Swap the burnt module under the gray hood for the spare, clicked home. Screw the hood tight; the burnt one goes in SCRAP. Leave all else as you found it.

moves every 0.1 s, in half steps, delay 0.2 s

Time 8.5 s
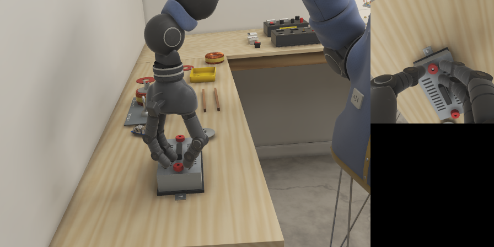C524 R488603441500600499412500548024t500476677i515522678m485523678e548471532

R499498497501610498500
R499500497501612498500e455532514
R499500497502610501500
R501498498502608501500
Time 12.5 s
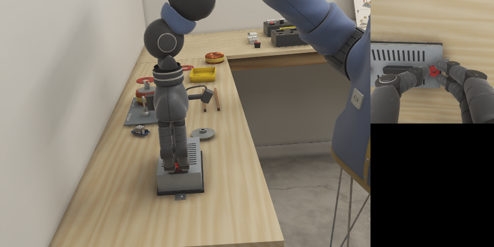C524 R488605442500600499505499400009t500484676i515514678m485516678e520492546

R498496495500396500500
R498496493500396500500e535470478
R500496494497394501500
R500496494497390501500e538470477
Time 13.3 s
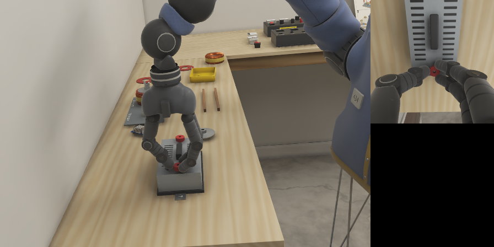C524 R487605442500600500600500502008t500484676i515514678m485517678e535479538

R504494495499388502500e545476467
R506496496499390502500
R505494498500390500500
R505494498500390500500e542482466
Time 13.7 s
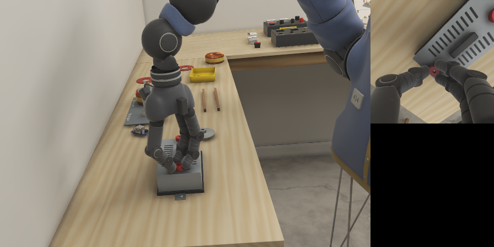C524 R487605441500600500567500574008t500484676i515514678m485517678e545473532

R505494498500390500500
R506494500500390500500
R504496499500390500500e542490466
R504496501499392502500
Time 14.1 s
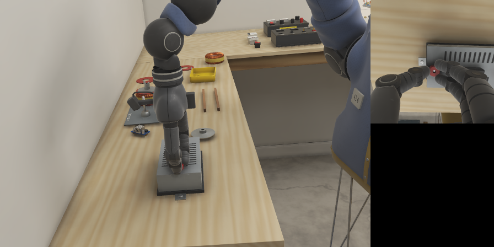C524 R488605440499600500494500600008t500484676i515514678m485517678e555469525

R504496501500396500500
R503494503500400500500e511498487
R501496503500404500500t500507497i500496498m500495498e495500502
R501496503500414500500t500502499i500499499m500499499e481502517
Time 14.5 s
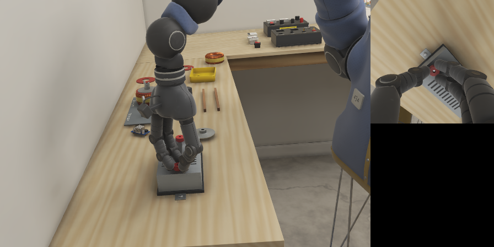C524 R489605441499600500425500566007t500485676i515513678m485516678e564467518

R501494503500432500500t500499500i500502500m500502500e467508527
R500492500500484500500t500498500i500503501m500504501e442514550
R501490498500542500500t500497500i500504501m500505501e424524560
R501492496500584500500t500496500i500505500m500505500e427528551
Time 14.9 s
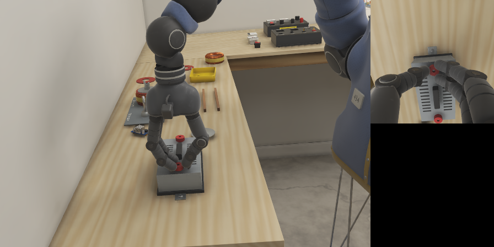C524 R489604441499600499401500511008t500484676i515513677m485515677e561467521

R503494497500604500500t500494500i500507500m500504500
R504496495500608500500
R502498494502608501500
R499500496503610499500
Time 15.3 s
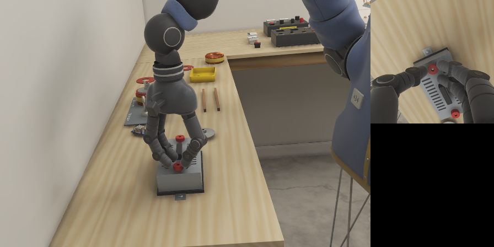C524 R488603441499600499418500557018t500479676i515519678m485521678e548471533

R499500496501610498500i500501500e454532518
R498500499500610500500
R500498500500610500500
R501498498500610500500
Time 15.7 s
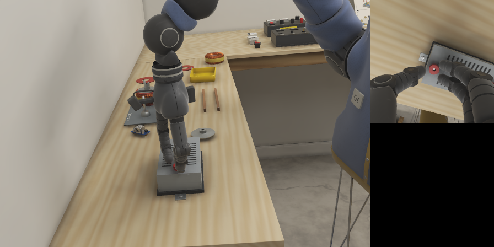C524 R488603440500600500474500596023t500476676i515522678m485522678e538477537

R500500500502610501500e458534511
R501500498503608499500
R503498499501604498500e463532510
R501498503500604500500
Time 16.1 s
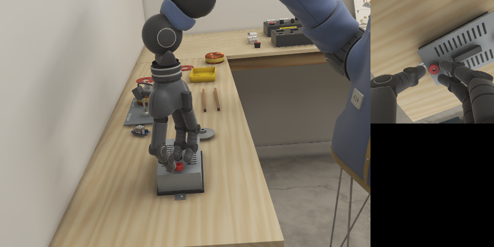C524 R487603441499600499560501580023t500476676i515523678m485522678e529484542

R501498503502606501500
R504500501502600501500e468534508
R503500499500592500500e482520504
R504498499500592500500
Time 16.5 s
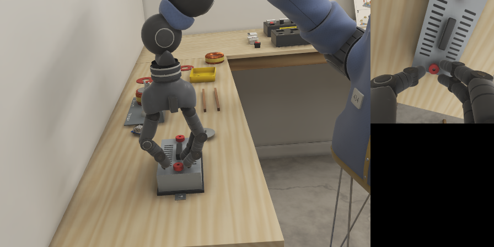C524 R487603441500600499599500516023t500476676i515523678m485522678e521490545

R504498501501596498500e477524505
R504500501501602498500
R504498501500602500500
R506498500502602501500e473532505
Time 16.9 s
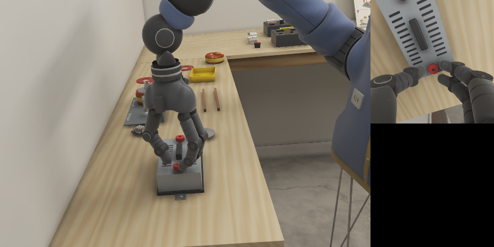C524 R487603442500600499586500449023t500476676i515523678m485522678e517495547

R504498499502602501500
R507498498501600498500e478530501
R505502498500598500500
R505504498500600500500
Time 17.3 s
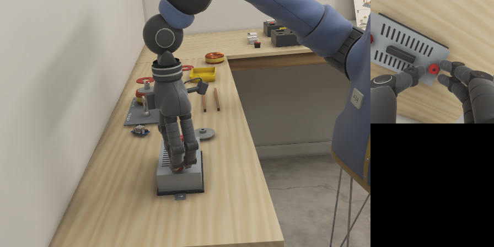C524 R488603442499600499529499404023t500476676i515523678m485522678e511501549

R508506496500602500500e477530498
R505504498500602500500
R505504498502594501500t500504500i500495500m500495500e491512495
R503502497500582500500e513482492
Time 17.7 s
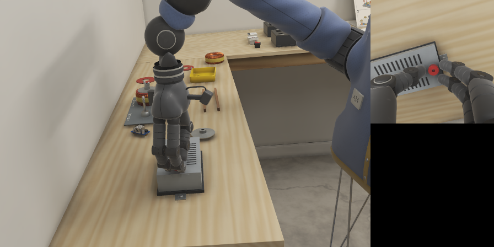C524 R488603442499600499466498406023t500476676i515523678m485522678e507507550

R504500495500562500500t500504500i500495500m500495500e526464492
R505498498500532500500t500504500i500495500m500495500
Rt500504500i500495500m500499500
Rt500504500i500495500m500499499
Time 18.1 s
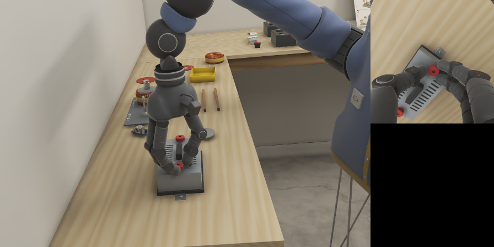C524 R488605442499600499416499445016t500480676i515519678m485518678e509505549

Rt500501500i500499500m500497499
R503498499500486500500t500504498i500497498m500494498e514482496
R502498501500460500500t500507497i500495498m500492498e532460492
R502496501500432500500i500495498
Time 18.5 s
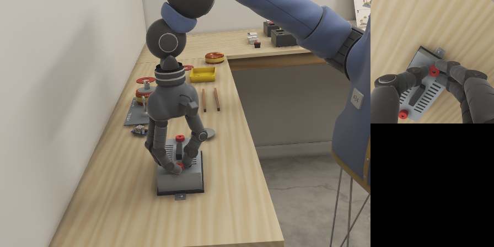C524 R489605442499600499412499452012t500482677i515515679m485518678e509504549

R500496500500410500500m500494498e527468495
R497498501500402500500t500507497i500494497m500493497
R500496500499404502500t500508496i500493497m500493497e512486496
R500496500500408500500
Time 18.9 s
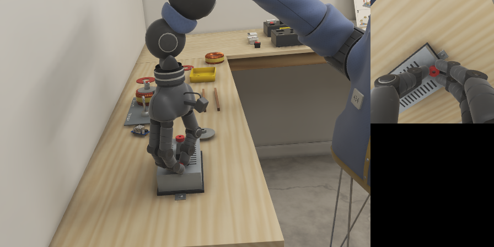C524 R488605442500600499441499419010t500483676i515515678m485516678e516496548

R498496499500406500500i500494498e518480491
R499496497500400500500t500508497m500493498
R499496497499396502500e531470485
R497496497500394500500
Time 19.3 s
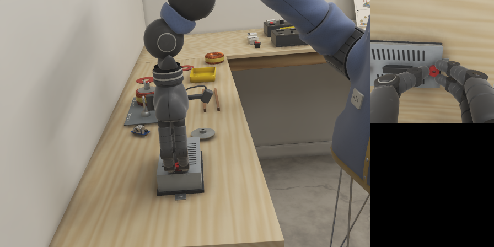C524 R488605442500600499506499400009t500483676i515514678m485516678e520492546

R499494497500394500500e534470482
R499496496500396500500
R499496496497394501500e537470479
R499496496497392501500
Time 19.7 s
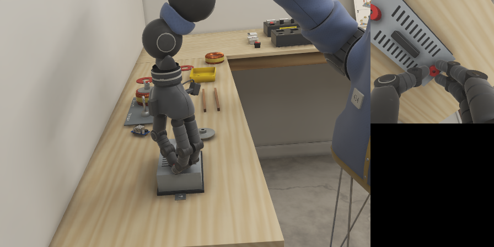C524 R487605442500600500574500432009t500483676i515515678m485516678e527485543

R502494494499390502500
R502496494499388502500e543474468
R502496494500390500500
R502494494500390500500
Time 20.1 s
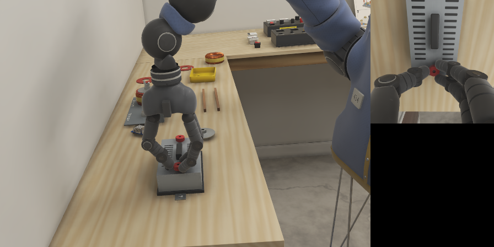C524 R487605442500600499600500494009t500484676i515515678m485516678e535479539

R504494495499388502500
R504496495499388502500i500492497e545476467
R503494497499388502500
R505496498500390500500
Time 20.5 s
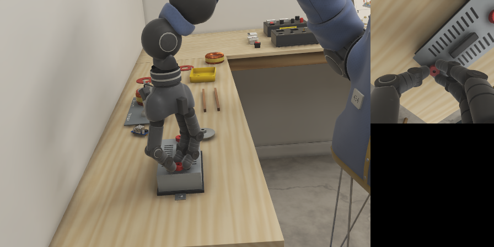C524 R487605441500600500566500575009t500484676i515515678m485516678e544474532

R504496499500390500500e542486466
R504494499500390500500
R504494499499392502500
R504496499499396502500
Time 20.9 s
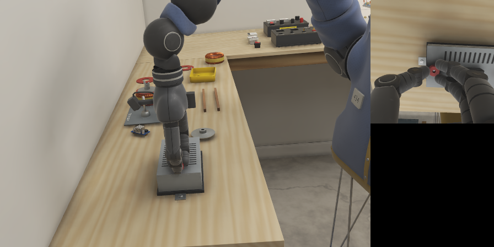C524 R488605441500600500492500600009t500484676i515515678m485516678e554469525

R504496499500398500500
R502496501500402500500e515498482
R502496501500406500500t500505498i500495498m500495498e498502499
R502494501500414500500t500502499i500499499m500498499e482504515
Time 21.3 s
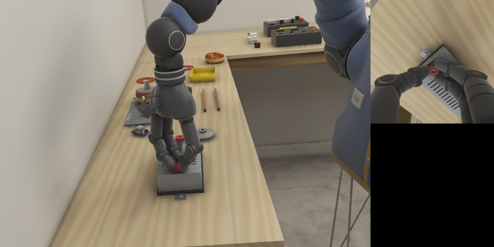C524 R489605441499600500425500566008t500484676i515514678m485516678e563467518

R502494501500432500500t500499500i500501500m500501500e467506529
R503492499500484500500t500498500i500503500m500503500e443514548
R503490499500542500500t500497500i500504500m500504500e426524561
R501492498500582500500t500495500i500507500m500507500e429528551
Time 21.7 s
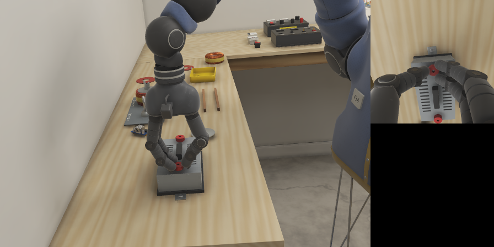C524 R489604441500600499401500511009t500483676i515514677m485516678e561467521

R501494496500602500500i500506500m500505500e441526534
R504498495502610501500t500496501
R502498494502610501500
R499498496500610500500
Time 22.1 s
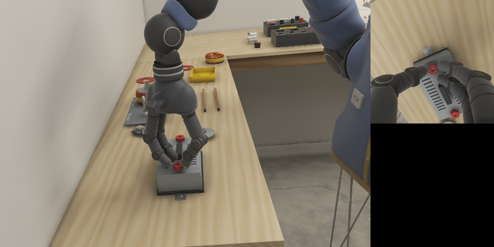C524 R488603441499600499418500557020t500479676i515520678m485522678e548471532

R499498497501608498500
R501500498501610498500e454534516
R501500498500610500500
R501498498502612501500
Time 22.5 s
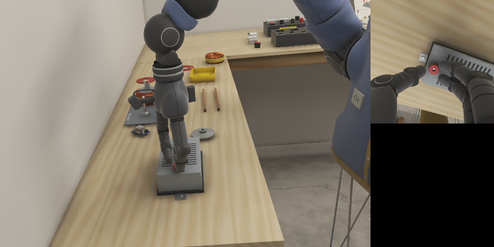C524 R488603441500600499483501599023t500477677i515522678m485523678e538477538

R500498500502610501500
R501500498500608500500e460534511
R500500500500608500500
R501498503501606498500
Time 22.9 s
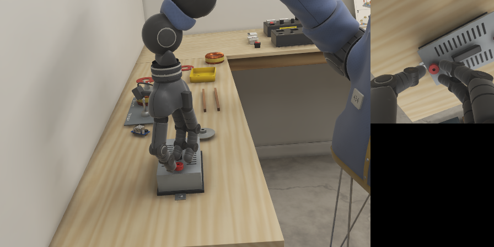C524 R487603441499600500559501581023t500477677i515522678m485523678e529484542

R502500501501604498500e463534510
R504500501502598501500
R504498501502594501500e482520502
R504498501500592500500e483520505
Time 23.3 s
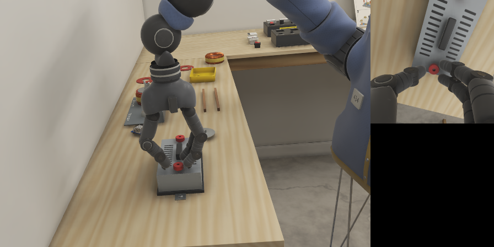C524 R487603441500600499597500525023t500477677i515522678m485523678e521491546

R504498501500596500500
R504498501501600498500e470532506
R504500499501602498500
R505498498500602500500
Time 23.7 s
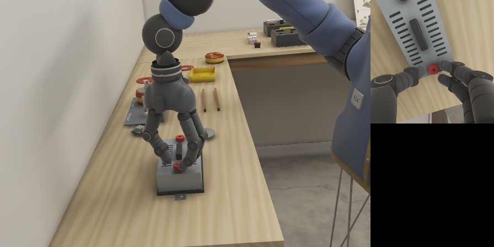C524 R487603442499600499590500457023t500477677i515522678m485523678e517495548

R504498499502600501500e475530504
R506498500502602501500
R507500498500600500500e478528501
R507504498500600500500
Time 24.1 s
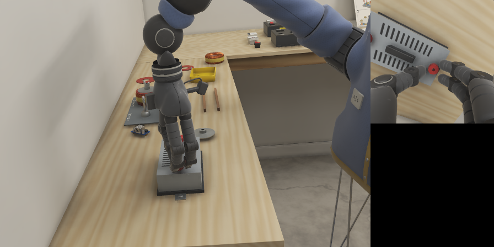C524 R487603442499600499538499407023t500477677i515522678m485523678e511501549

R505506498501600498500
R506506496501602498500e478532496
R503506497500594500500t500505500i500496501m500494500e493510495
R506502496502582501500e517476493
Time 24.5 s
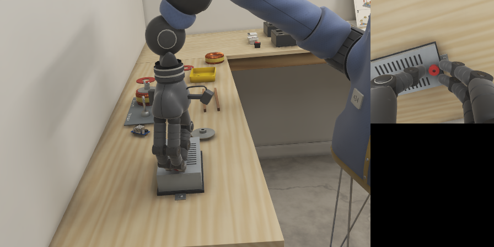C524 R488603442499600499458499409023t500477677i515522678m485523678e507508550

R505500498500562500500t500505500i500495500e526466492
R503496497500532500500t500505500i500494500m500494500
Rt500505500i500494500m500499500
R502498501500500500500t500502500i500494500m500499499
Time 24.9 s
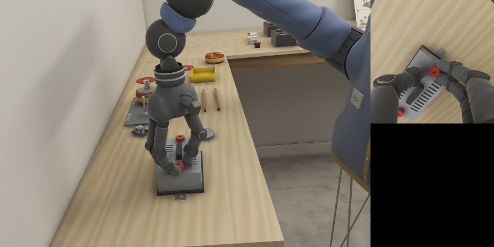C524 R489605442500600499414499449015t500481677i515518678m485519679e509505549

Rt500502499i500498499m500496498
R503498499499488502500t500506497i500496497m500492497e511484498
R500498500500460500500t500510496i500493496m500490497e530460492
R502496501500430500500t500511496i500492497
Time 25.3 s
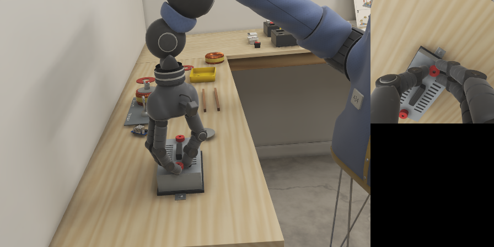C524 R489604442500600499412499452011t500483677i515515679m485518679e510504549

R499496502499410502500i500494498e527468495
R497498501499400502500m500491497
R498496499500404500500e513486494
R498496499500408500500
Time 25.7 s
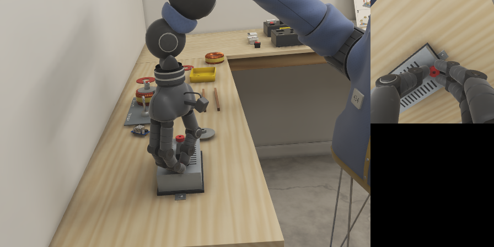C524 R489605442500600499441499419008t500484677i515513677m485516678e516496548

R496498499500406500500
R497496497499400502500e528472487
R497496497499394502500
R498496495499394502500e534470482
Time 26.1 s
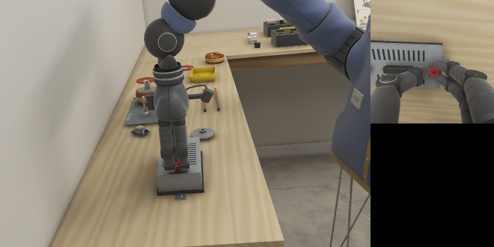C524 R488605443500600499506499400008t500484677i515513677m485516678e519492547

R498496495500396500500
R498496495500394500500e535470478
R498496493499392502500
R500494494499392502500e538470475
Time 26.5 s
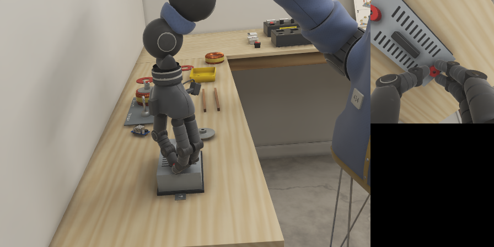C524 R487605442500600500573500432008t500484677i515513677m485516678e527486543

R501496492500390500500
R503496492500390500500e542474472
R503496492499390502500e543474473
R505494493499390502500e544474471
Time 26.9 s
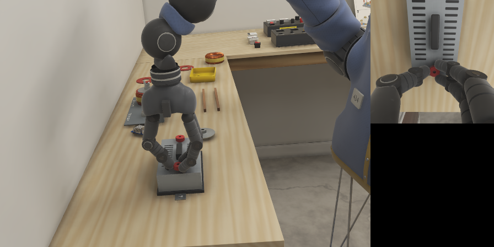C524 R487605442500600500600500504008t500484677i515514678m485516679e535479538

R506494496500388500500e542476470
R506496496500390500500
R506494496500390500500e543480468
R505494498500388500500
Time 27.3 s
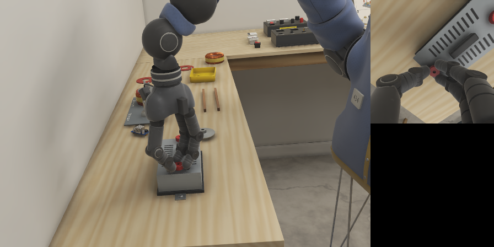C524 R487605441500600500566500575008t500485677i515514678m485517679e545473532

R507494498500390500500
R506494500498390499500e544486467
R504494501498392499500
R504494501499396502500
